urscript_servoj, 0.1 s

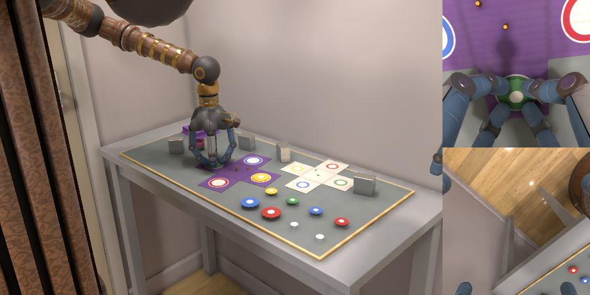R joints 91 105 -110 117 96 -66 -68, 482 -573 242, 0 0 -100, 0 100 0, 195, tips 0 -110 179, 109 0 179, 0 109 179, -109 0 179. L joints 57 76 -119 117 -117 72 -63, 530 237 29, 0 0 -100, -65 -76 0, 27, tips 0 22 178, 25 0 179, 0 -25 177, -24 0 179. Torso joints 389. Camera -241 -773 598, 57 72 -39, 76 -64 -7
servoj([1.5849, 1.8388, -1.9135, 2.0390, 1.6701, -1.1484, -1.1845]) # right
rq_move(0) # right
set_thumb([0.000, -0.110, 0.179]) # right
set_index([0.109, 0.000, 0.179]) # right
set_middle([0.000, 0.109, 0.179]) # right
set_ring([-0.109, 0.000, 0.179]) # right
servoj([0.9896, 1.3333, -2.0780, 2.0349, -2.0378, 1.2484, -1.0933]) # left
rq_move(220) # left
set_thumb([0.000, 0.022, 0.178]) # left
set_index([0.025, 0.000, 0.179]) # left
set_middle([0.000, -0.025, 0.177]) # left
set_ring([-0.024, 0.000, 0.179]) # left
set_torso([0.389])

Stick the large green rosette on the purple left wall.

servoj([0.9892, 1.3320, -2.0794, 2.0331, -2.0389, 1.2476, -1.0933]) # left
rq_move(211) # left
set_thumb([0.000, 0.028, 0.178]) # left
set_index([0.028, 0.000, 0.178]) # left
set_middle([0.000, -0.028, 0.178]) # left
set_ring([-0.027, 0.000, 0.178]) # left
